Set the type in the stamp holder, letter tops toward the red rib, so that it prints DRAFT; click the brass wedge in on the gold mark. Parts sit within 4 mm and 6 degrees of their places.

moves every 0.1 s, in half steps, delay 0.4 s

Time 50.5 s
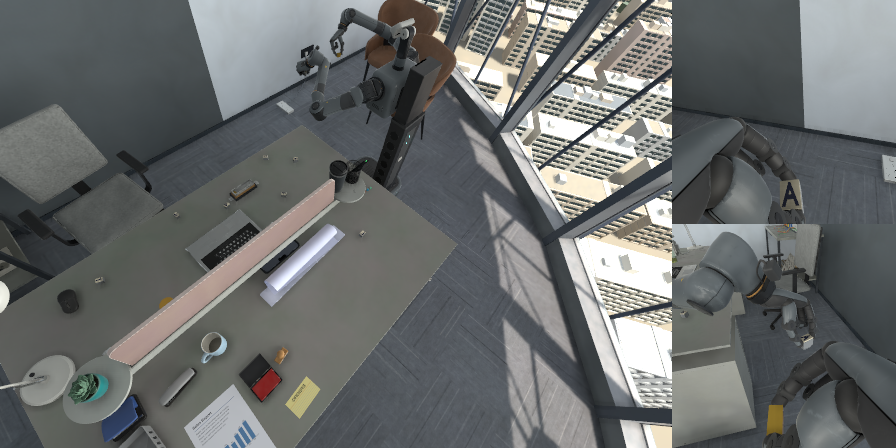C559 R525772744528581448405514471012t517527623i525565625m506545564r486543557e620750767 L471797719514588545599489490012t517473623i525435624m506455564r486457557e499784610

B538500500
B533500500
B529500500
B525500500
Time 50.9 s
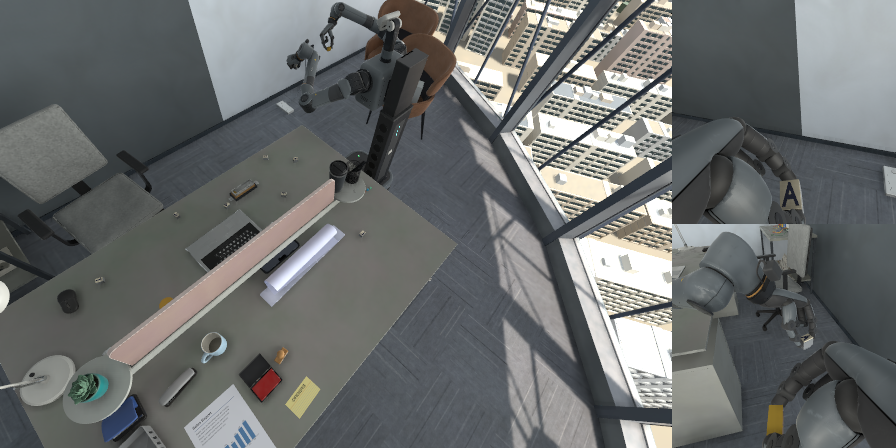C559 R509772759528581448405514471012t517527623i525565625m506545564r486543557e604750782 L455797734514588545599489490012t517473623i525435624m506455564r486457557e483784624

B520500500
B515500500
B510500500
hold
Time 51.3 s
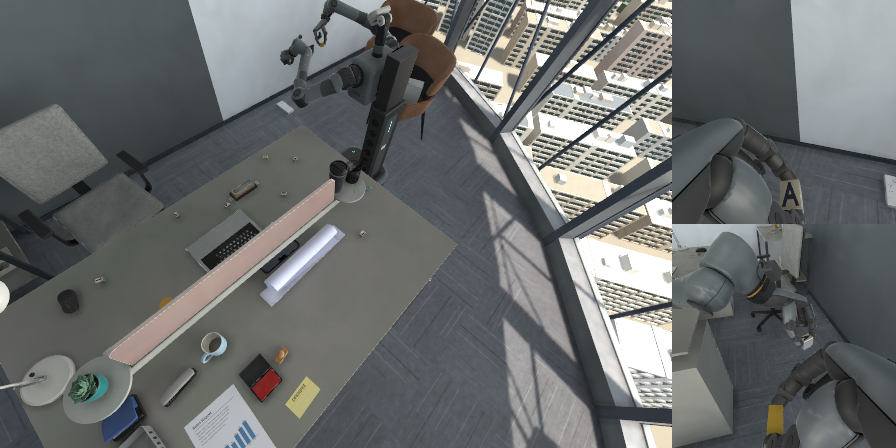C559 R498772769528581448405514471012t517527623i525565625m506545564r486543557e593750792 L444797744514588545599489490012t517473623i525435624m506455564r486457557e472784634

hold
hold
hold
hold
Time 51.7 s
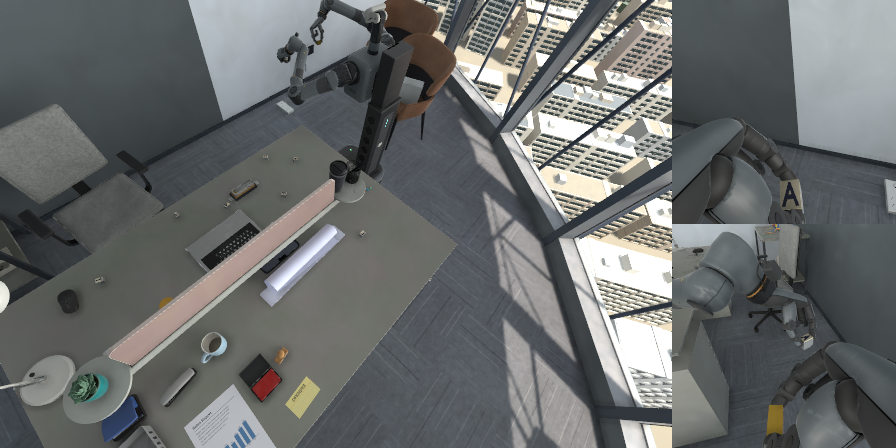C559 R492772773528581448405514471012t517527623i525565625m506545564r486543557e588750797 L439797748514588545599489490012t517473623i525435624m506455564r486457557e467784639

hold
B501500501
B505500504
B511500509
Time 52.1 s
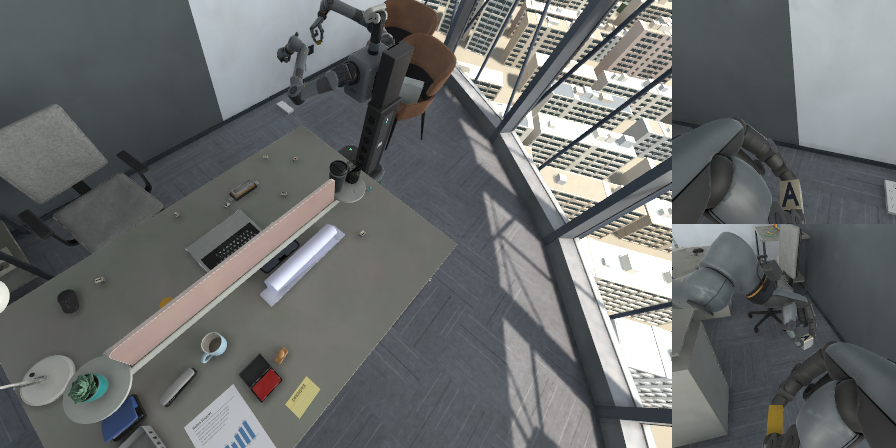C559 R493772773528581449405514471012t517527623i525565625m506545564r486543557e588750797 L439796748514588545599489490012t517473623i525435624m506455564r486457557e467784639

B516500514
B521500518
B527501522
B532501526
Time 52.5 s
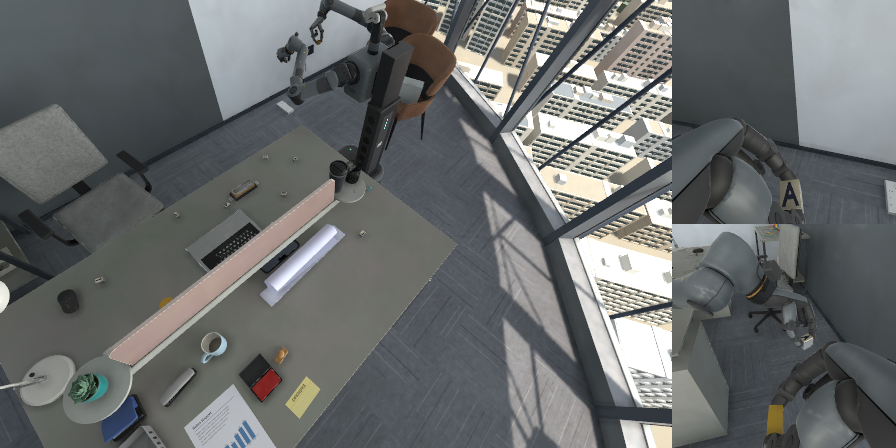C559 R492772773528581449406514471012t517527623i525565625m506545564r486543557e587750797 L438796748514588545599489490012t517473623i525435624m506455564r486457557e467784639

R496500498 L498500499 B536501529
B540501530
B545501535
L498502499 B550502539
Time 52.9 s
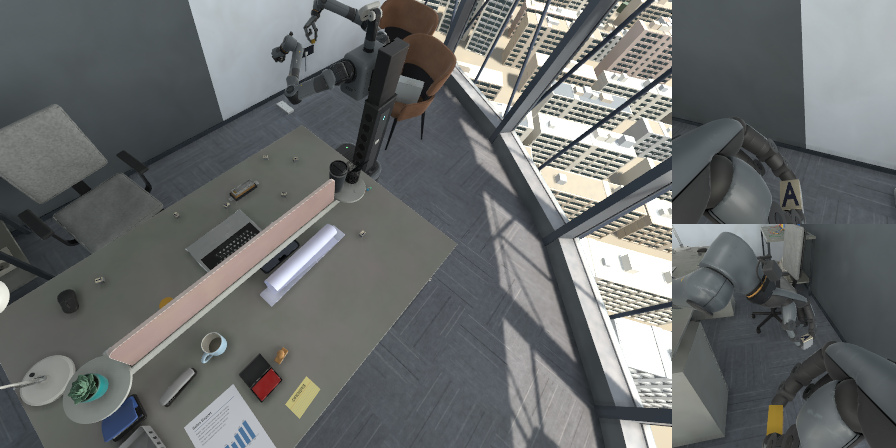C559 R480772775531581450407514466012t517527623i525565625m506545564r486543557e574750803 L428796747512588546599489495012t517473623i525435624m506455564r486457557e462784639

B553502542
B557502544
L498500499 B560503546
B562503549
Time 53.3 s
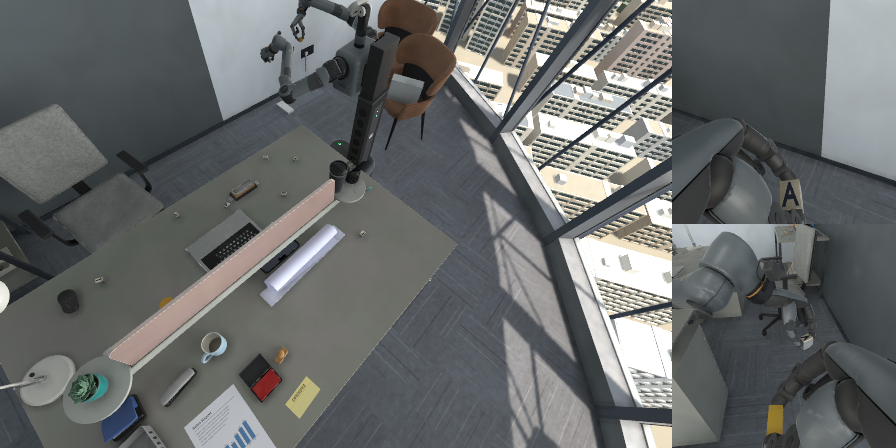C559 R461772775535581453410514459012t517527623i525565625m506545564r486543557e548750813 L411796744508588547599489503012t517473623i525435624m506455564r486457557e452784639

B565503551
B568503551
R498500499 B570504554
B571504556
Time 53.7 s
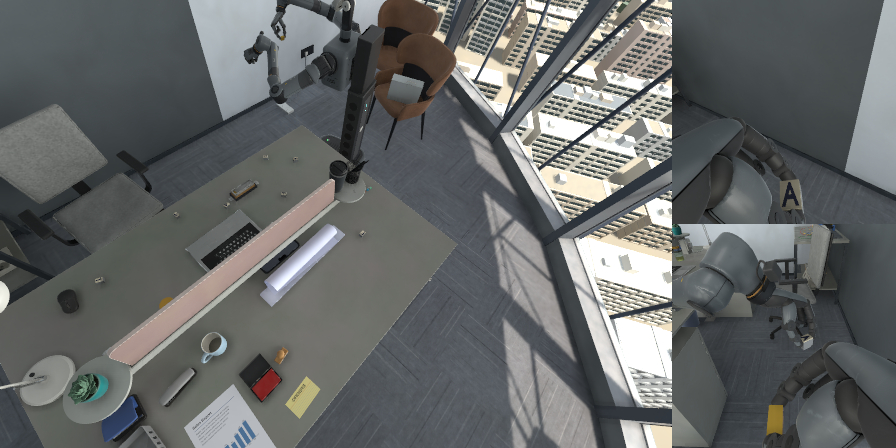C559 R426772773541581458417514446012t517527623i525565625m506545564r486543557e511750822 L381797734501588547598489518012t517473623i525435624m506455564r486457557e438784637

B572504555
B573504555
B573504555
B573504556
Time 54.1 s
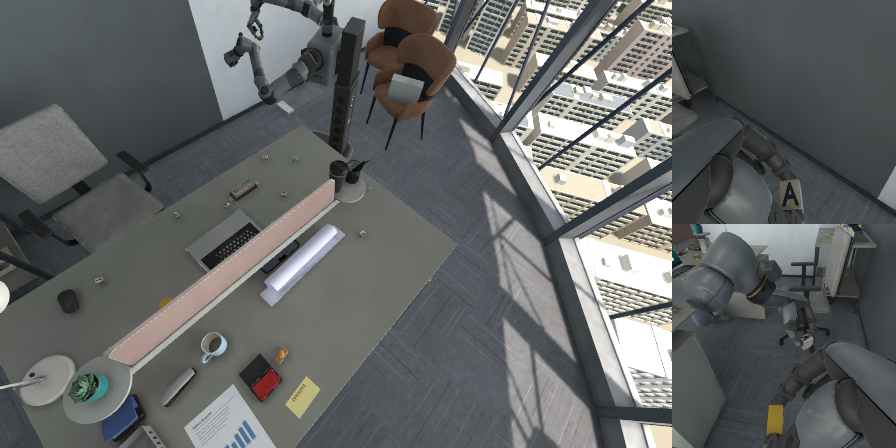C559 R388772765547581465427514433012t517527623i525565625m506545564r486543557e465750826 L350796719494588547594489533012t517473623i525435624m506455564r486457557e422784632

B572504555
B572504555
B570504554
L501500498 B568504552
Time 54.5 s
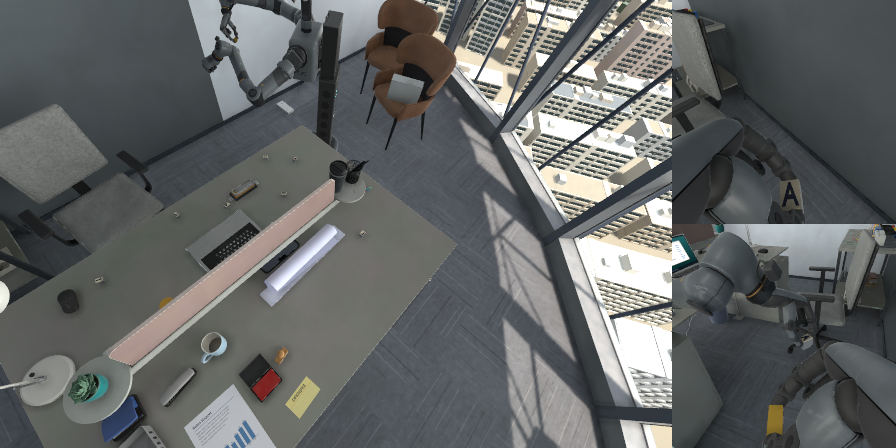C559 R350772749553581474439514422012t517527623i525565625m506545564r486543557e415750823 L320796698486588545587489548012t517473623i525435624m506455564r486457557e406784624

B566504550
B564504548
B561503546
B558503543
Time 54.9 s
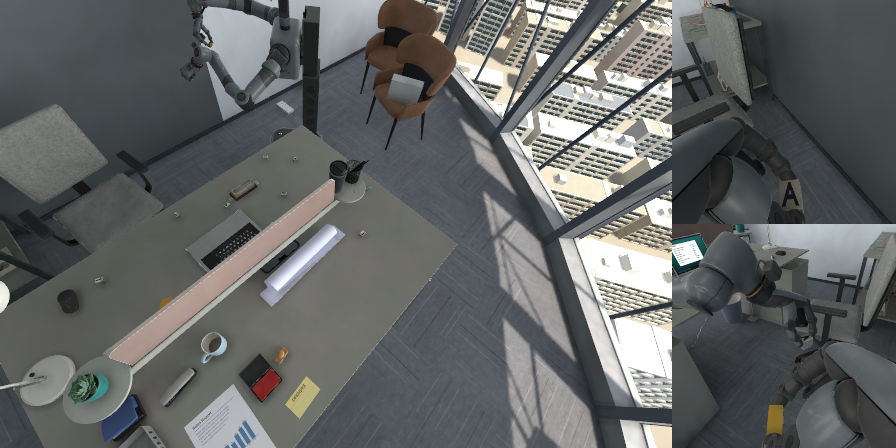C559 R315772727556581483453514413012t517527623i525565625m506545564r486543557e367750811 L295797672479588542577489562012t517473623i525435624m506455564r486457557e392784614

B554503541
B551503539
B547502535
R502498501 L502498501 B543502530
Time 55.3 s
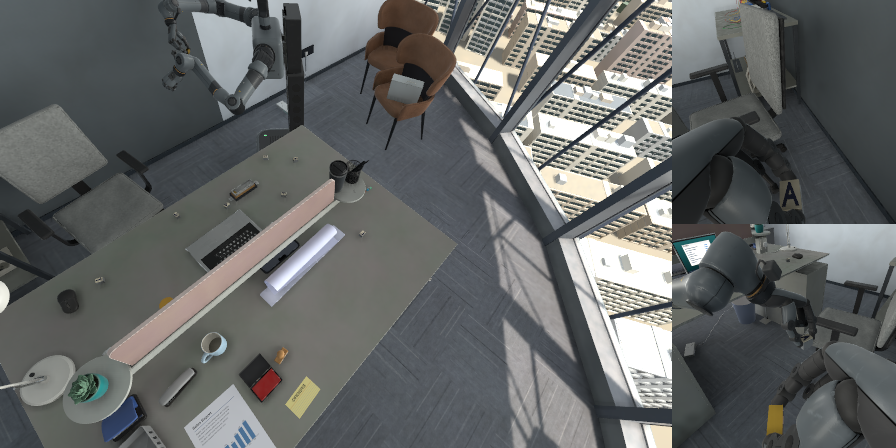C559 R287772703558581492467514407012t517527623i525565625m506545564r486543557e326750793 L276797645472588538567489573012t517473623i525435624m506455564r486457557e381784602

B538502527
B533501524
B528501519
L502498501t502486497 B524501515
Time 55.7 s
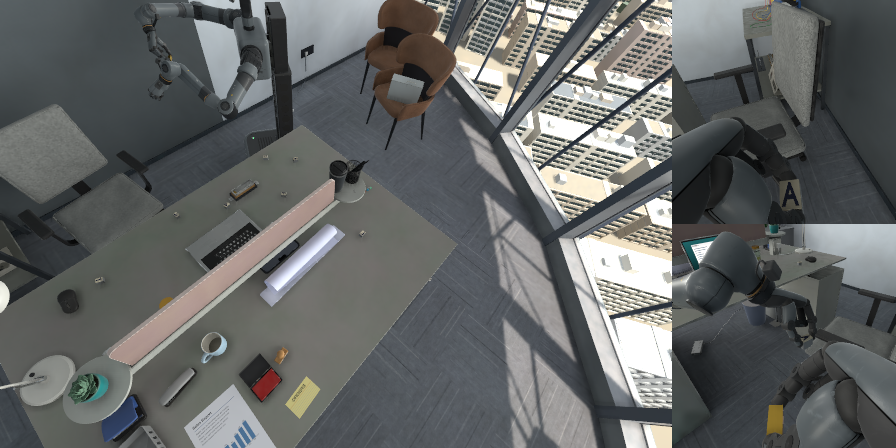C559 R270772683559581498478514404012t517527623i525565625m506545564r486543557e295750775 L265797624468588535559489580012t517473623i525435624m506455564r486457557e373784592

R503498504 L501498503 B519501511
B513501507
B508501504
L503496504 B503501503
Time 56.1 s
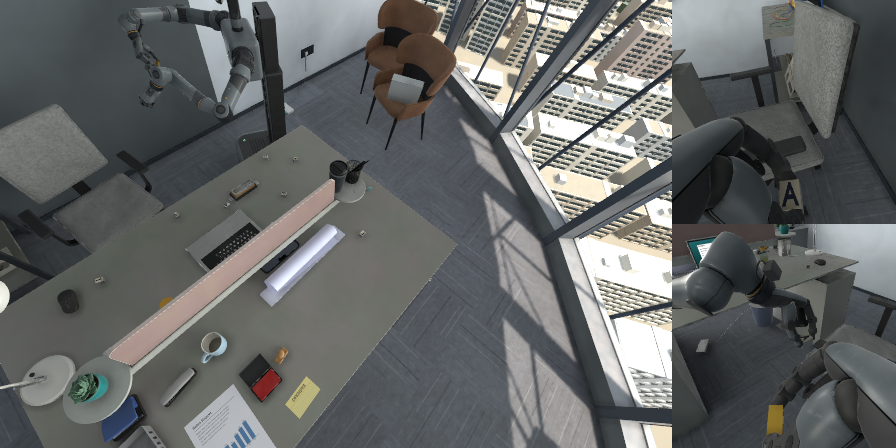C559 R257772664559581504487514402012t517527623i525565625m506545564r486543557e276750761 L257797605465588532551489586012t517473623i525435624m506455564r486457557e369784585

B502501506
B504501514
B508501524
R498502495 L500502496 B511501531
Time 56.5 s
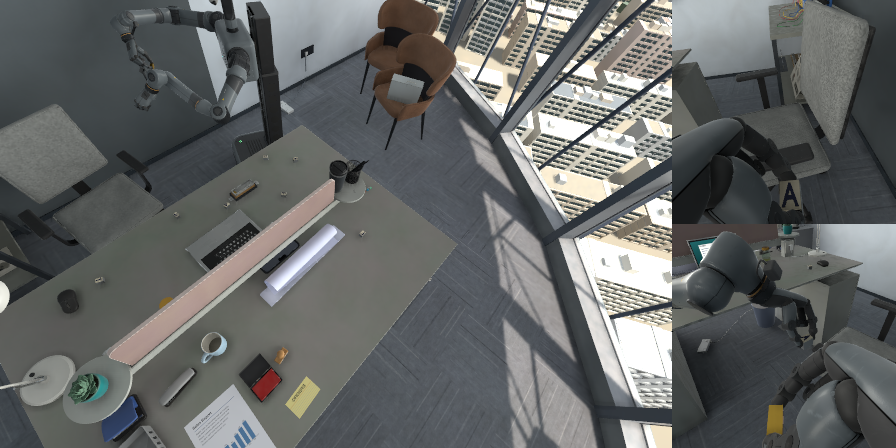C559 R252772658559581506490514402012t517527623i525565625m506545564r486543557e269750755 L254797599464588531548489587012t516473623i525435624m506455564r486457557e366784582

L501502494 B514501536
B516501541
B519501547
B522502553
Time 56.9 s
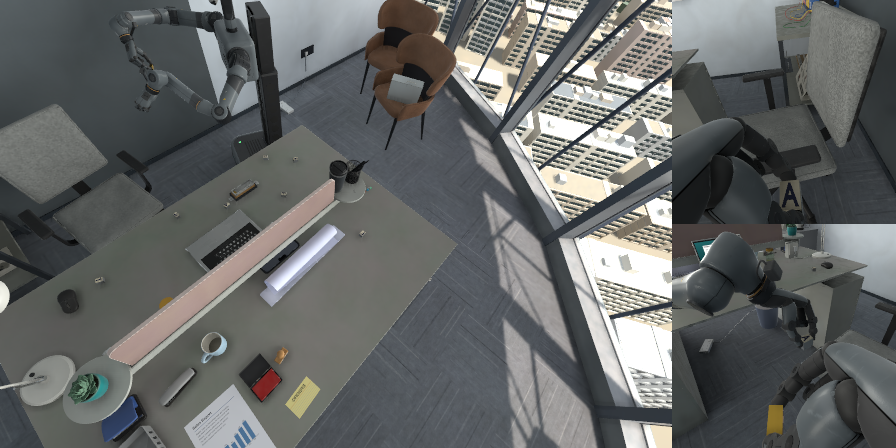C559 R253772653558581507493514401012t517527623i525565625m506545564r486543557e265750750 L256796594463588529545490589012t516473623i525435624m506455564r486457557e368784581

R500500496 B524502559
L502502496 B525502563
B527502567
B528502571
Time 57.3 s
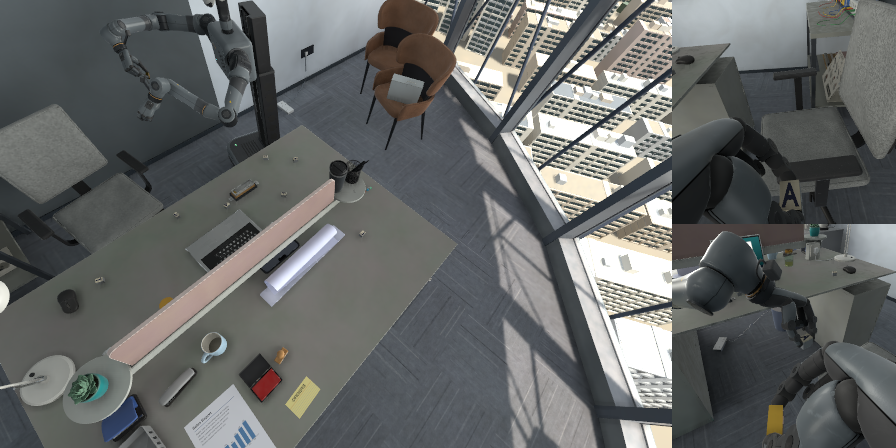C559 R254772633557581515506514401012t517527623i525565625m506545564r486543557e253750731 L266796575459588524533489594012t516473623i525435624m506455564r486457557e379784576

B529502574
B530502576
B531503578
B531503580
